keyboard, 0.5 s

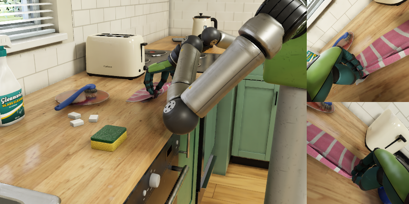R 94 343 1350, -16 98 6, -92 -17 36, 0, tips 14 37 124, 22 49 125, 5 49 125, -12 47 122, -27 49 110. L 9 349 1161, -16 99 6, 91 17 -37, 0, tips 16 -44 124, 21 -58 125, 4 -53 126, -13 -50 121, -27 -52 110. Camera 391, 0 32 95, 100 -1 0

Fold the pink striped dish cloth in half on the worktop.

R> d47 f25 s19 i1 j1 L> d44 f21 s17 i1 j1
